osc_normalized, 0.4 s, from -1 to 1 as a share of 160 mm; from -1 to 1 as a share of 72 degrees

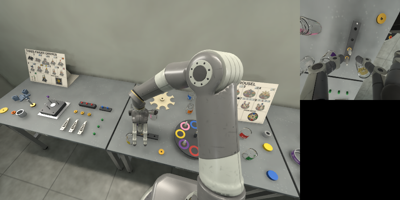R 424 341 106, -5 -2 -100, -97 -24 6, 33, tips 0 -29 176, 30 125 157, 0 27 178, -30 125 157. Base. Camera 16 177 854, 64 17 -75, 25 -97 0

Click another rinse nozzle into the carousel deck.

[-0.003, -0.004, -0.236, 0.000, 0.000, 0.000, 0.69, 0.000, 0.030, 0.001, 0.000, 0.000, 0.000, 0.000, -0.035, 0.001, 0.000, 0.000, 0.000, 0.000, 0.000, 0.000]
